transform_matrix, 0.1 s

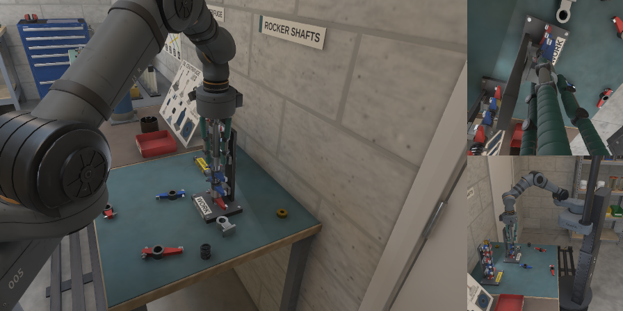R 370 454 179, 0 1 -100, 2 -100 -1, 33. Base. Camera 428 -250 608, -1 86 -51, 100 3 3
matrix: 1.000 0.022 0.001 0.370 0.022 -1.000 0.011 0.454 0.002 -0.011 -1.000 0.179; gripper: 0.033
base: 0.000 0.000 0.000

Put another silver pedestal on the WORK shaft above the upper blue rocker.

matrix: 1.000 0.014 0.000 0.371 0.014 -1.000 0.005 0.453 0.000 -0.005 -1.000 0.167; gripper: 0.026
